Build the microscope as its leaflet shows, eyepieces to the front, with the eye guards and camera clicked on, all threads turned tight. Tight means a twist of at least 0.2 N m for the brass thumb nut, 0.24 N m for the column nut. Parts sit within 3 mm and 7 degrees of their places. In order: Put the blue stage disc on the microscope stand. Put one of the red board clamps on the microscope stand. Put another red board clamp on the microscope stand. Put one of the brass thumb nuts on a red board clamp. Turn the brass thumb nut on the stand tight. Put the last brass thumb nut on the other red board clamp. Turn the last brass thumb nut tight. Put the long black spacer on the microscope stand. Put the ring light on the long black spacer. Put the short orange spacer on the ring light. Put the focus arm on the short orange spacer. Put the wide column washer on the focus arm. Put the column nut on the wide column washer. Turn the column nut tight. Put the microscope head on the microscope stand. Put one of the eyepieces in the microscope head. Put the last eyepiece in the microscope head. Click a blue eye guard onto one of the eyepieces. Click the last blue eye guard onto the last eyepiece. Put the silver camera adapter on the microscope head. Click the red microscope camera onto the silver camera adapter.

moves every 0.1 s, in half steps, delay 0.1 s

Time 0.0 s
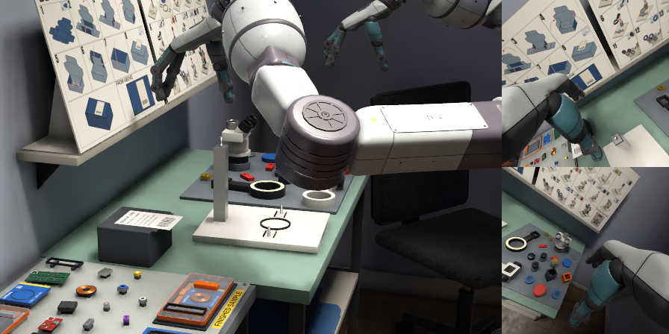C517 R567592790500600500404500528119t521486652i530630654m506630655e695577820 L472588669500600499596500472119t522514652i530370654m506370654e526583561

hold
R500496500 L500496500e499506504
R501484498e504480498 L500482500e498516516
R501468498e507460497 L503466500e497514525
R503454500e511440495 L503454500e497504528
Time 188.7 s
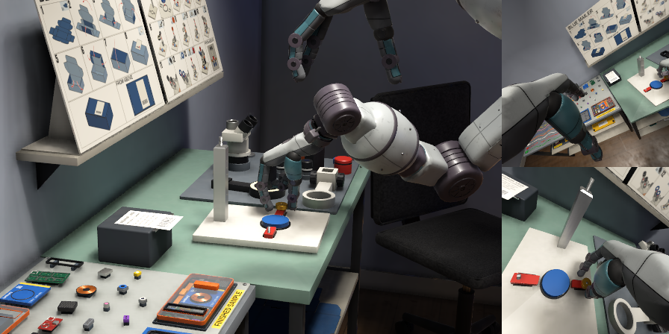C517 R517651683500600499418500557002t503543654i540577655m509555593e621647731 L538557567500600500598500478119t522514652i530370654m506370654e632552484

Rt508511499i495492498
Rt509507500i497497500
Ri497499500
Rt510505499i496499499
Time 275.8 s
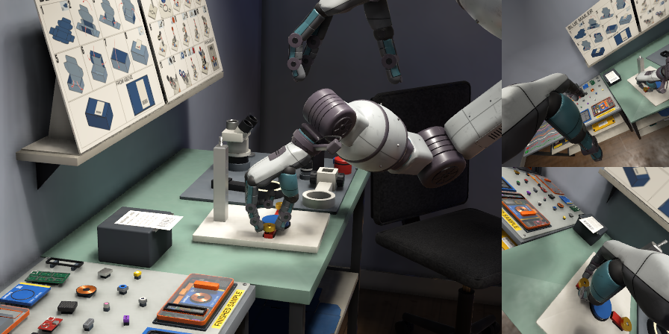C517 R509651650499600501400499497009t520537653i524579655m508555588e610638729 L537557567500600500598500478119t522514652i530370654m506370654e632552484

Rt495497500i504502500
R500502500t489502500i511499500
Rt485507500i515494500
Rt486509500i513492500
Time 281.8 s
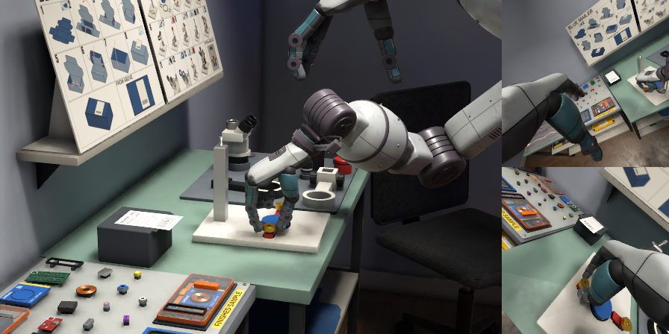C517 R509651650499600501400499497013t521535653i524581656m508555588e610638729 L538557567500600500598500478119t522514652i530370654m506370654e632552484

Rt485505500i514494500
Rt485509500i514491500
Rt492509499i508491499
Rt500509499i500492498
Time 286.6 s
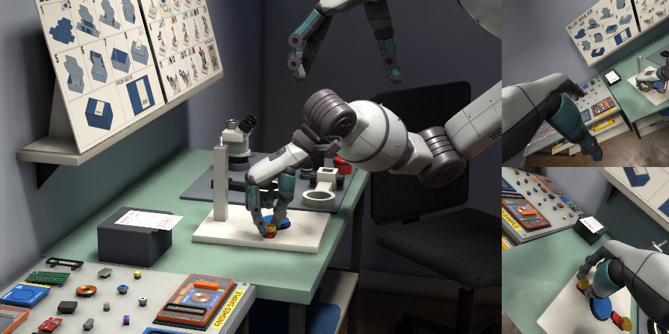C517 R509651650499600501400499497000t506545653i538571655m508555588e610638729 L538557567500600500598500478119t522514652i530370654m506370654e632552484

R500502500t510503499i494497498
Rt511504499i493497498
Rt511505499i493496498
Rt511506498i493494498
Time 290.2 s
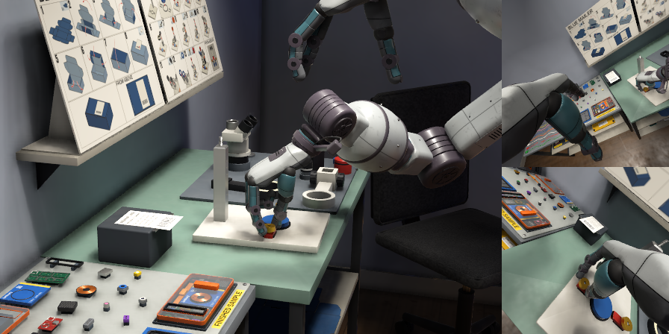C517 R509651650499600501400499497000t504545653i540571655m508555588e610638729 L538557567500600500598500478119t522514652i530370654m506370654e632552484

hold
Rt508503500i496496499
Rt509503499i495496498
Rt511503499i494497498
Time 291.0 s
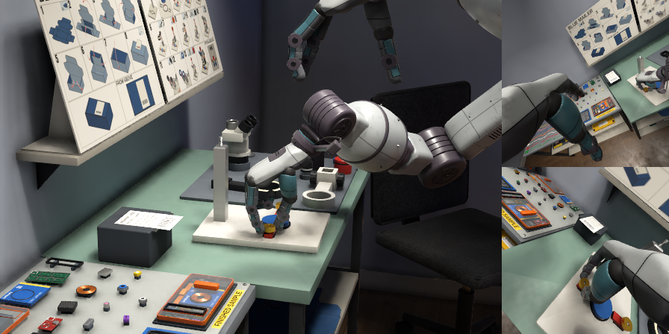C517 R509651650499600501400499497007t514539653i529577655m508555588e610638729 L537557567500600500598500478119t522514652i530370654m506370654e632552484

Rt504499500i496501500
Rt502497500i498503500
Rt501495500i500504500
Rt498497500i504503500
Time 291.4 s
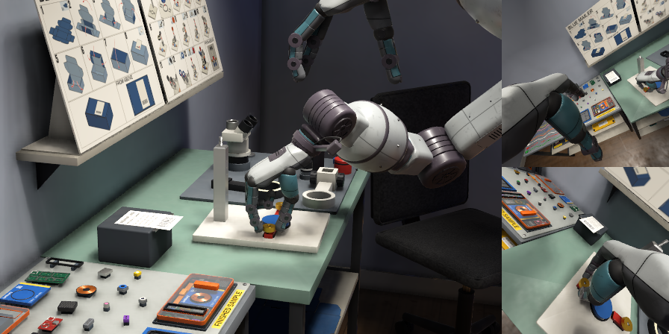C517 R509651650499600501400499497011t520536653i523580656m508555588e610638729 L538557567500600500598500478119t522514652i530370654m506370654e632552484

Rt491500500i510500500
R500502500t485506500i514495500
Rt485509500i514491500
Rt491509499i507491499
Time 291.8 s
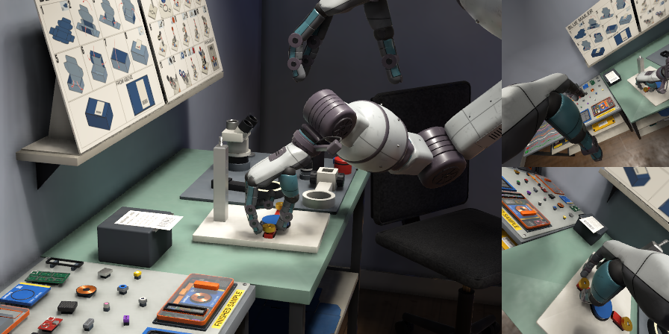C517 R509651650499600501400499497013t512535654i534581656m508555588e610638729 L538557567500600500598500478119t522514652i530370654m506370654e632552484

Rt500509499i500492498
Rt506509499i495491498
Rt508508500i495492499
Rt507504500i496495499
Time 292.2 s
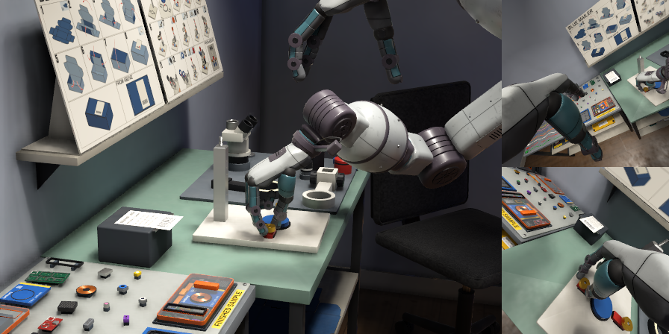C517 R509651650499600501400499497000t505545653i539570655m508555588e610638729 L538557567500600500598500478119t522514652i530370654m506370654e632552484

Rt508504500i496496498
Rt509503500i495497498
Rt510503499i494497498
R500500500t511503499i494496498
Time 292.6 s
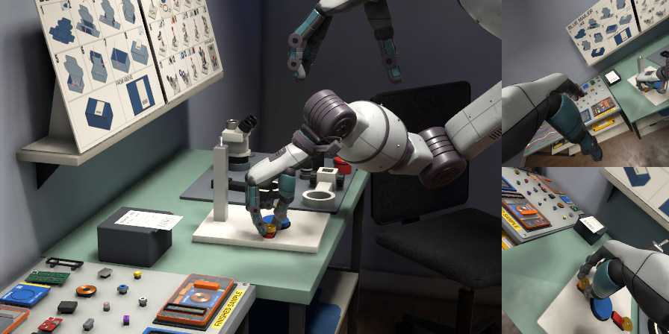C517 R509651650499600501400499497000t508543653i536573655m508555588e610638729 L538557567500600500598500478119t522514652i530370654m506370654e632552484

Rt511504498i493495498
Rt511505498i494494498
Rt510507498i494493498
Ri497493498
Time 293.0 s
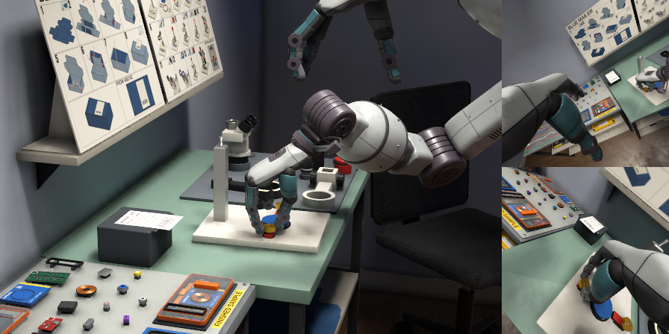C517 R509651650499600501400499497007t516538653i528577656m508555588e610638729 L537557567500600500598500478119t522514652i530370654m506370654e632552484

Rt503498500i498502500
Rt502495499i500505499
Rt499496499i501504499
Rt493498500i507501500
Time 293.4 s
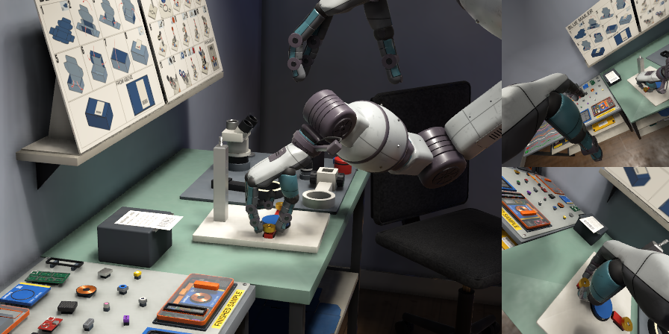C517 R509651650499600501400499497012t521536653i524581656m508555588e610638729 L538557567500600500598500478119t522514652i530370654m506370654e632552484

Rt487503500i513497500
Rt484508500i515492500
Rt489510500i510491500
Rt497509500i503492499
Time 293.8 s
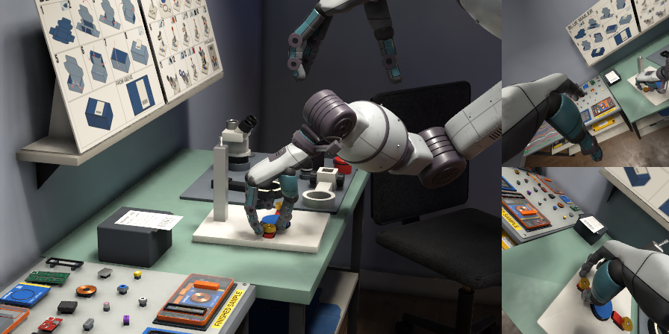C517 R509651650499600501400499497010t508536653i537579655m508555588e610638729 L538557567500600500598500478119t522514652i530370654m506370654e632552484

Rt504509500i497491499
Rt507509499i494491498
Rt508505500i496495499
Rt508504500i496496499
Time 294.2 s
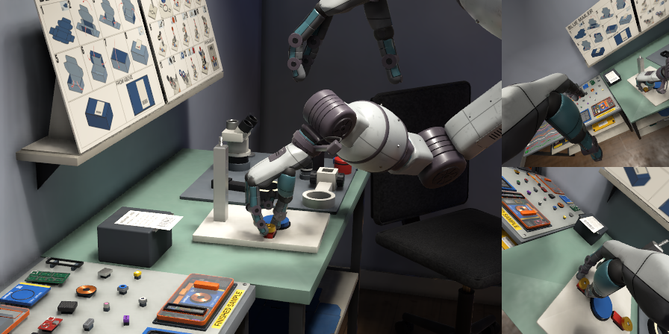C517 R509651650499600501400499497000t505545653i539570655m508555588e610638729 L538557567500600500598500478119t522514652i530370654m506370654e632552484

Rt509503500i496497498
Rt509503499i494497498
Rt510503499i493497498
Rt511504498i493496498
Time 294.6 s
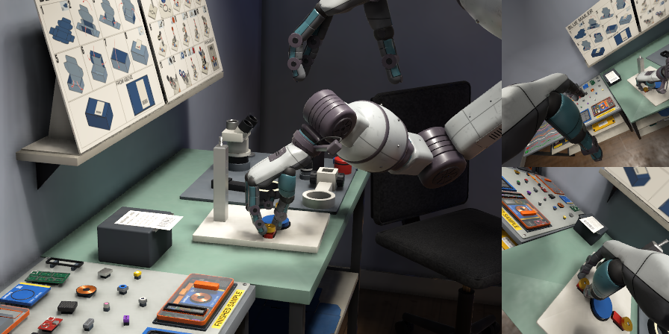C517 R509651650499600501400499497001t509543653i535573655m508555588e610638729 L538557567500600500598500478119t522514652i530370654m506370654e632552484

Rt512505498i494495497
Rt511506498i495494498
Rt509507498i496493498
Rt504499500i497501500
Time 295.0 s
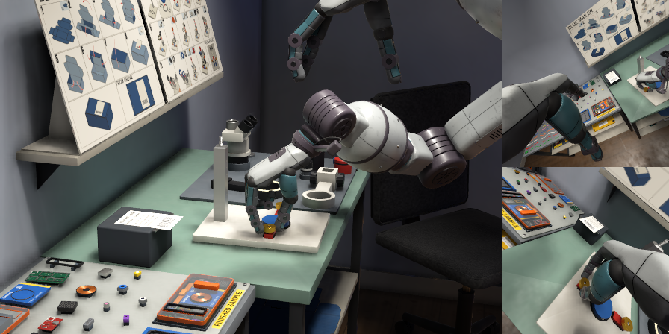C517 R509651650499600501400499497008t518538653i527578655m508555588e610638729 L537557567500600500598500478119t522514652i530370654m506370654e632552484

Rt502496500i499503500
R500500500t500495500i500504500
Rt495497500i504502500
Rt489501500i511499500
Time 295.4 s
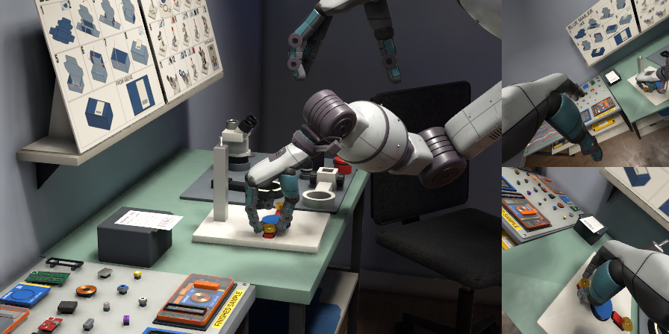C517 R509651650499600501400499497013t521534653i524581656m508555588e610638729 L538557567500600500598500478119t522514652i530370654m506370654e632552484

Rt485507500i515494500
Rt486510500i513491500
Rt493509499i506492499
Rt502509499i499492498
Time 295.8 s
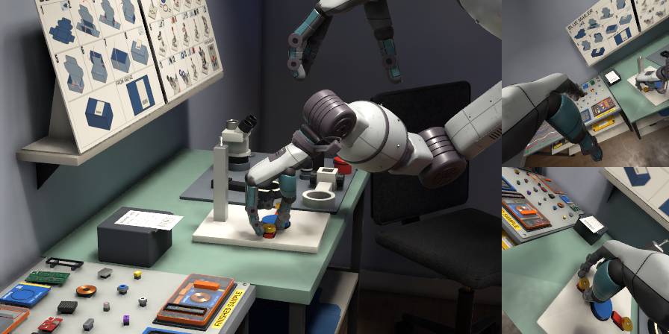C517 R509651650499600501400499497007t505538654i540577656m508555588e610638729 L538557567500600500598500478119t522514652i530370654m506370654e632552484

Rt507509499i495491498
Rt508505500i495494499
Rt507504500
Rt508503500i496496499
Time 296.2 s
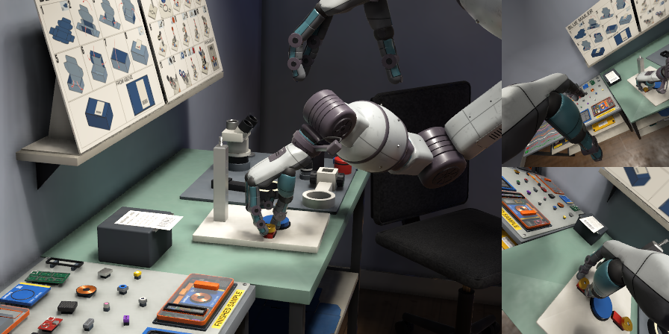C517 R509651650499600501400499497000t506545653i538570655m508555588e610638729 L538557567500600500598500478119t522514652i530370654m506370654e632552484

Rt509503499i495496498
Rt510503499i494497498
Rt511503498i493497497
Rt512504498i493496497
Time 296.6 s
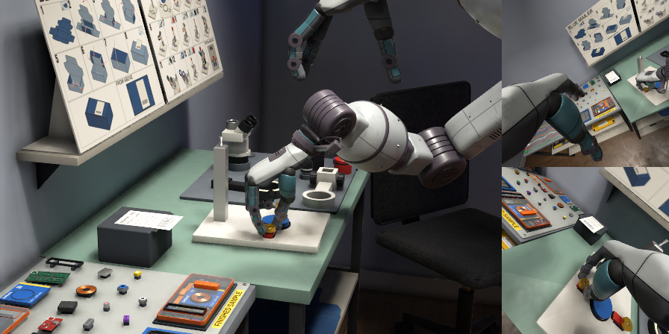C517 R509651650499600500400499497002t510542653i534574656m508555588e610638729 L537557567500600500598500478119t522514652i530370654m506370654e632552484

Rt511506498i493494498
Rt510507498i495493498
Rt505499500i496500500
Rt503497500i499502500
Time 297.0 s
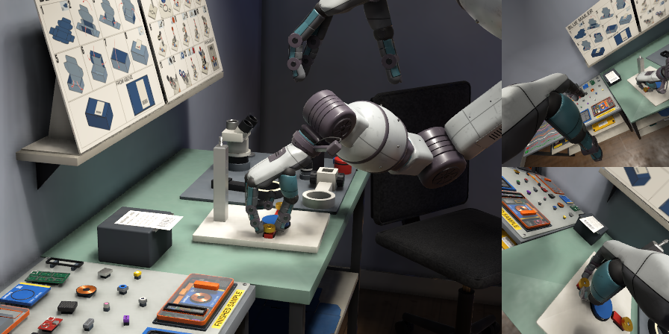C517 R509651650499600501400499497009t519538653i525578655m508555588e610638729 L537557567500600500598500478119t522514652i530370654m506370654e632552484

Rt501495500i500504500
Rt498497500i503503500
Rt491500500i508501500
Rt485505500i513496500
